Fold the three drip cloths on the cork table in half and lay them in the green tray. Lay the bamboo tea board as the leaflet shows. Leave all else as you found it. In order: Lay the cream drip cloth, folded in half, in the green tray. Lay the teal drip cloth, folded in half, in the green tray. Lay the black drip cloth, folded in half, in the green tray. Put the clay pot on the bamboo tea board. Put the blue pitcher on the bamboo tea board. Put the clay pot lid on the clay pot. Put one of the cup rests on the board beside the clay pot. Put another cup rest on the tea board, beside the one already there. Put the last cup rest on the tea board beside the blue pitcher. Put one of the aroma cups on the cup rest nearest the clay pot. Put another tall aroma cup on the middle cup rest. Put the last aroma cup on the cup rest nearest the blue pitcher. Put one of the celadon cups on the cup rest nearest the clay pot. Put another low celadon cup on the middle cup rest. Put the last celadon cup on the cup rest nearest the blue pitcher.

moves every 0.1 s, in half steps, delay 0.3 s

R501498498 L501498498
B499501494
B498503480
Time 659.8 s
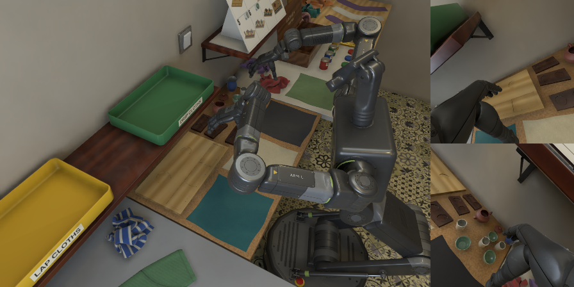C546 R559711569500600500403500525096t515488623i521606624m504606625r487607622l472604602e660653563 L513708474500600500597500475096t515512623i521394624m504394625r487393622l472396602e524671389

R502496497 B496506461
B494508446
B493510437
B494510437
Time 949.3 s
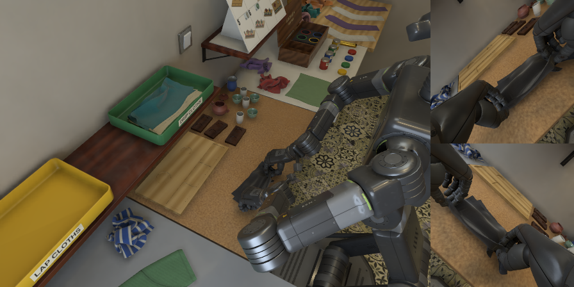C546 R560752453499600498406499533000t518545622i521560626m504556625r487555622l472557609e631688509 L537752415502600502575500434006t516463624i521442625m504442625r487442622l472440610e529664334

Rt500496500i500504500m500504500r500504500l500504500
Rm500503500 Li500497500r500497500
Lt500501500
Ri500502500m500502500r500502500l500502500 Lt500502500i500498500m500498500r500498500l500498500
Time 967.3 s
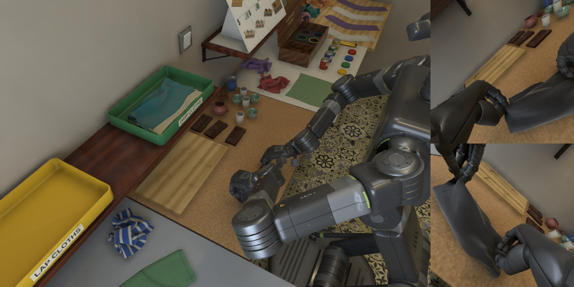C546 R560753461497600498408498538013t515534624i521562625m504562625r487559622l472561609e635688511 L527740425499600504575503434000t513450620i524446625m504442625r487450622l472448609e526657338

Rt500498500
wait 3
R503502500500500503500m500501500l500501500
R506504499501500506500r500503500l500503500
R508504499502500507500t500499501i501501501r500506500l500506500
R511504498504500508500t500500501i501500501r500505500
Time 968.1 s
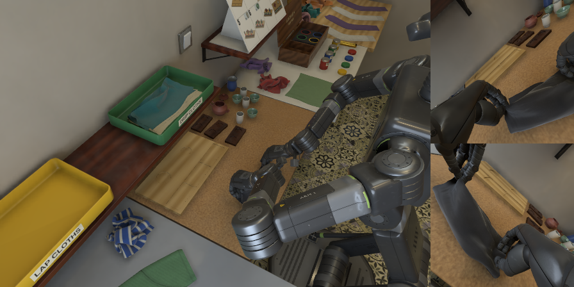C546 R560753461498600498408498538015t515532624i520562625m504561625r487557622l472559609e635688511 L527740425499600504575503434000t513450620i524446625m504442625r487450622l472448609e526657338

R512504497504500508500t500504499i500498499m500498499r500498500l500498500
R511506496504500508500t501512497i499493498m500496499r500495500l500495500
R510506497504500508500t502517493i499490496m500493498
R507504498502500507500t503520492i500489496m500494498e504502501
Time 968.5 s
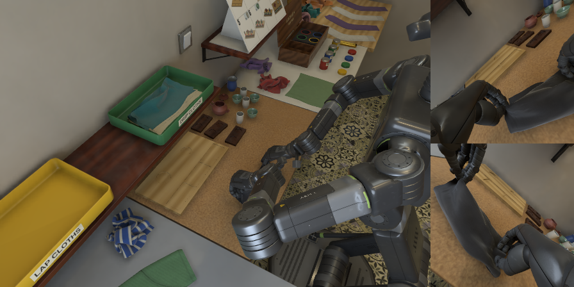C546 R560753460493600500408494538014t515533624i521563626m504562625r487562622l472564609e636689511 L528739425499600504575503434000t513450620i524446625m504442625r487450622l472448609e526657338

R507502498501500506500t503522489i500487495m500493498r500498500l501498500
R507500498502500504500t503522488i499486494m500493497
Rt503522488m501492497
Rt502520490i499485495r500499500l500499500
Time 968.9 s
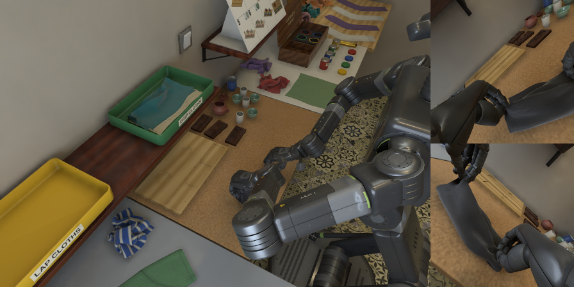C546 R562754460488599502408488538000t516544621i521557624m504558624r487557622l472559609e638690510 L528740425499600504575503434000t513450620i524446625m504442625r487450622l472448609e526657338

Rt502518491i500487495m501494498r500499500l500499500
Rt503522489i500484494m500492497r500498500l500498500
Rt503523488i499483493m500491497
Rt503524487
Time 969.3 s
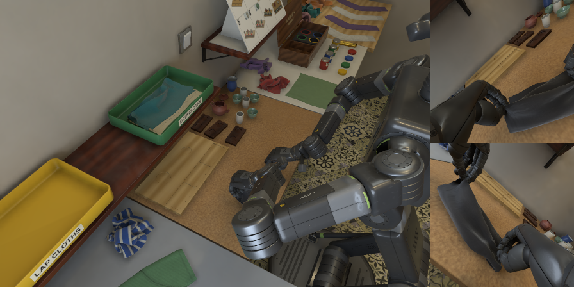C546 R562754460486599503408486538000t516545620i520558624m504557624r487555622l473557609e639690510 L528740425499600504575503434000t513450620i524446625m504442625r487450622l472448609e526657338

Ri499482493r500499500l500499500
Rt503524487l500499500
Rm501491496r500499500
Rt503525486i498481492l500499500
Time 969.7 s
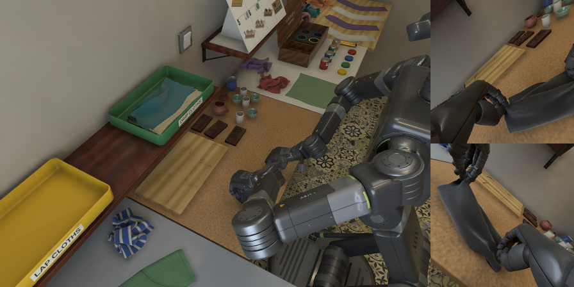C546 R562754460486599503408486538000t516546621i521558624m504556624r487553622l473555609e639690510 L528740425499600504575503434000t513450620i524446625m504442625r487450622l472448609e526657338

Rr500499500
Rl500499500
hold
hold
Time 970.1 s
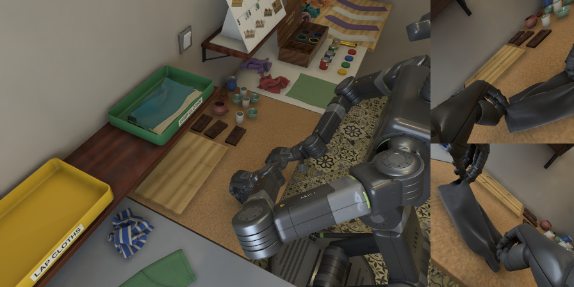C546 R562754460486599503408486538000t517546621i523558625m504554624r487552622l473554609e639690510 L528740425499600504575503434000t513450620i524446625m504442625r487450622l472448609e526657338

R500494500
R500486500 L503498500
R499476502r500499500
R497470500
R496466502m500494498 L503496500
R495466504498498499500
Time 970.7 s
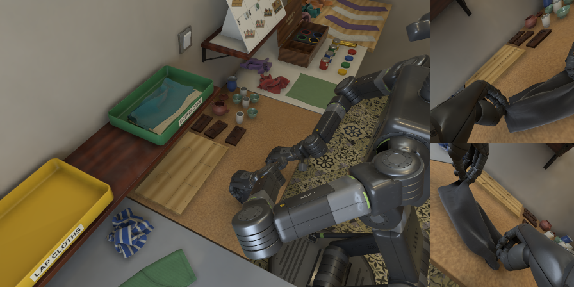C546 R562752460487599503408487537000t518547621i524558625m504552623r487552622l472553609e639690511 L528740425499600504575503434000t513450620i524446625m504442625r487450622l472448609e526657338

R491466506l500499500 L502492501
R488468506500498497500i496480492 L502490501
R487470508500498497500t502525487e482480511 L502486501
R484468508498498496500t503525486 L500486500
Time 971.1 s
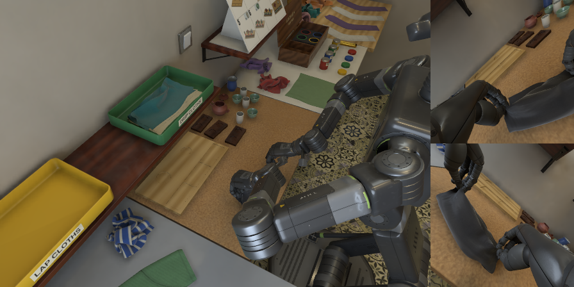C546 R561746460487599502408487537000t517547621i524558625m504551623r487551622l472553609e638688512 L528739425499600504575503434000t513450620i524446625m504442625r487450622l472448609e526657338

R486470509498498496500i500479491m501495497r500499500l500499500 L500484500
R484470508t504525486i500478491m501494497 L500482500
R486470509500498497500 L502482501
R486468509r500499500 L500482500
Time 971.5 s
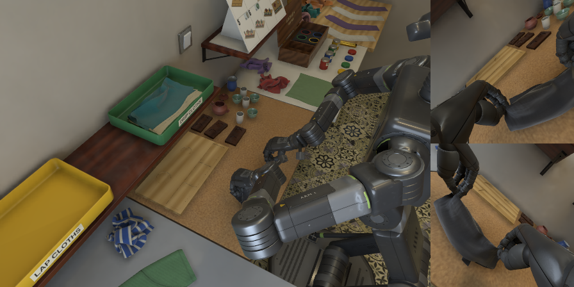C546 R558740462489599501407490536000t516548621i519559626m503551623r487551622l472552609e635685514 L528737425499600504575503434000t513450620i524446625m504442625r487450622l472448609e525656338

R486468509498498499500i490484493m501493497r500499500l500499500 L500482500
R486470509498498499500 L497480500
R484470511 L495478504502500501500
R484470511i494482492 L494476505
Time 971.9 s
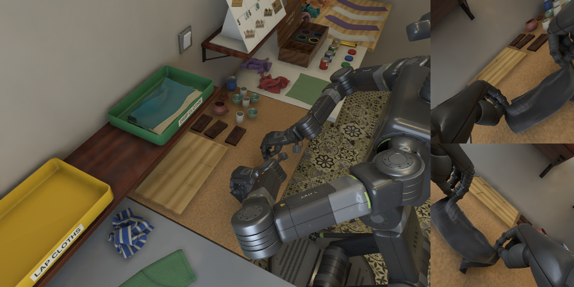C546 R555735464491600501407491535000t517552620i529553625m503551623r487550622l472552609e633682516 L528734425499600504575503434000t513450620i524446625m504442625r487450622l472448609e525655337

R484470511 L494474505
R484472511500500497500r500499500 L492472507
R484472511 L490470507e495480504
R484472511 L490472507e495480504
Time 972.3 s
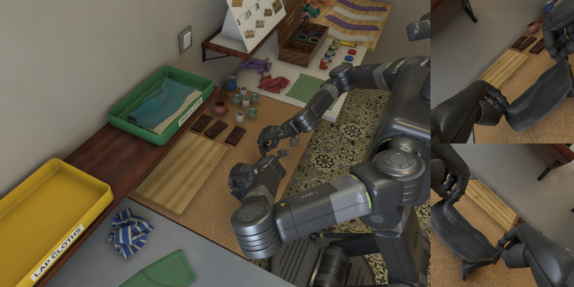C546 R552729465492600500406492534000t515553619i525555625m502551624r487549622l472551609e631679518 L526730426499600505575504434000t513450620i524446625m504442625r487450622l472448609e525653336

R484470511500498500500 L490472507502500501500e495478504
R484472511 L488470509e496482502
R484472511498498499500e487478508 L487470508
R484472511e487478508 L487470508
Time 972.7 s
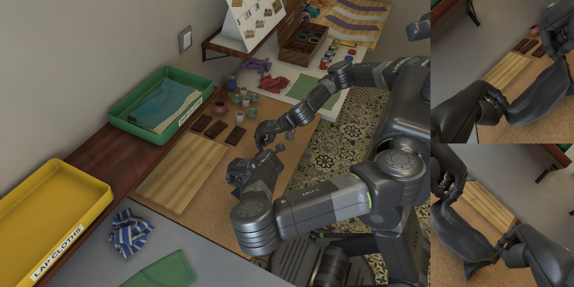C546 R548724468493600500406494534000t515552619i526554625m502551624r487548622l472551609e629676519 L524725427499600505575504434000t513450620i524446625m504442625r487450622l472448609e524649337

R484470511 L487470508
R486472509 L488470509
R486470509 L490470507500500503500
R487472508 L490470507
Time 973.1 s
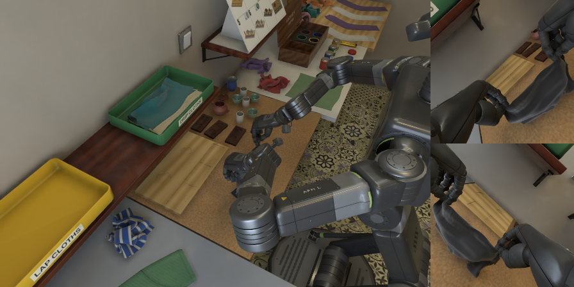C546 R545719470494600499406495533000t515552619i526554625m502551624r487548622l472551609e626672520 L521719429498600505575505434000t513450620i524446625m504442625r487450622l472448609e523646337

R487472508 L488470506
R487472508 L487470508502500501500
R487474510500500503500 L488470509
R487472510 L488470509502500501500
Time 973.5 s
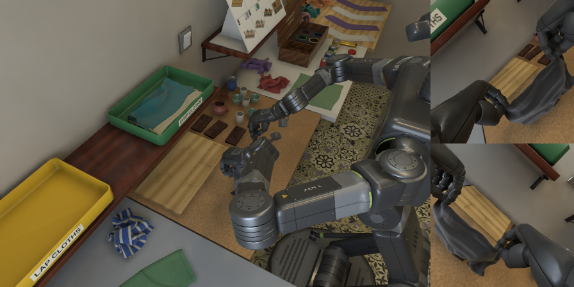C546 R542714472494600499406494533000t515552619i526554625m502551624r487548622l472551609e625669521 L519714430497600506575506434000t513450620i524446625m504442625r487450622l472448609e523643337

R487472510 L487468508
R487472508 L487470508502500501500e499482502
R487474508502500501500 L486470509e498478503
R487474508 L486470509
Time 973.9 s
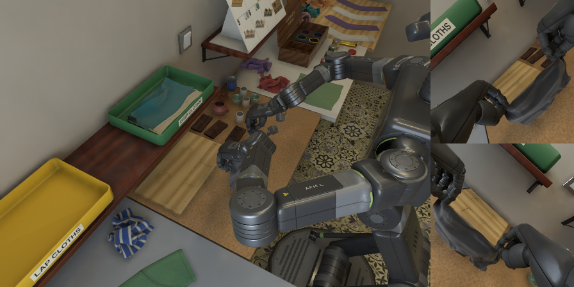C546 R539709474493600500406493533000t515552619i526554625m502551624r487548622l472551609e623667521 L516708432497600506575507434000t513450620i524446625m504442625r487450622l472448609e522640337

R488476509500500503500 L487470508500500503500
R488472509 L488468509
R490476507 L488472509
R491480506 L490474507
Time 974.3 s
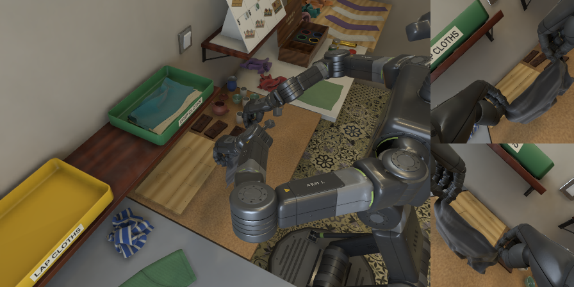C546 R536704475492600500406493533000t515552619i526554625m502551624r487548622l472551609e621664521 L512703434496600507575507434000t513450620i524446625m504442625r487450622l472448609e522636338

R494486505 L491480506
R495488504502500501500 L495486504502500501500
R499492502 L499492502
hold
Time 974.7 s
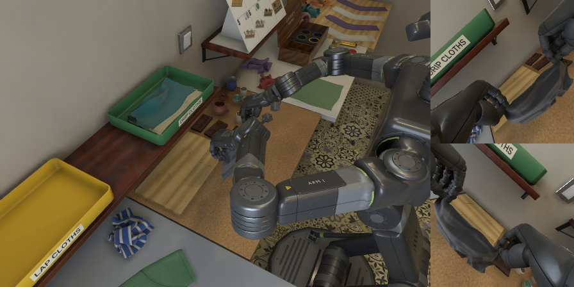C546 R533700477491600500406492533000t515552619i526554625m502551624r487548622l472551609e620662522 L510698435495600507575508434000t513450620i524446625m504442625r487450622l472448609e522634338

L503496500
hold
hold
hold
